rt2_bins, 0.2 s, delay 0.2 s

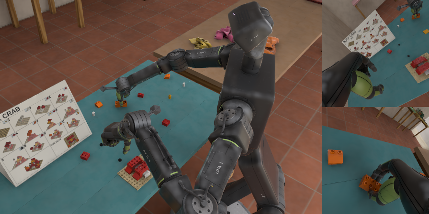R 628 -278 26, 0 0 -100, 43 -90 0, 26, tips 15 25 124, 24 66 125, 6 66 125, -10 40 63, -21 39 57. L 401 288 334, 0 0 -100, -90 44 0, 22, tips 15 -21 124, 15 -73 125, 6 -44 74, -10 -40 66, -22 -40 59. Base. Camera 93 977 1164, 18 -74 -65, -96 -27 4

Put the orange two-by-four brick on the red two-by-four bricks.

0 110 159 137 128 128 166 227 128 128 128 128 128 128 128 128 128 128 128 126 128 128 127 128 128 128 128 128 128 194 128 128 128 128 128 128 128 128 128 128 128 128 128 128 128 128 128 128
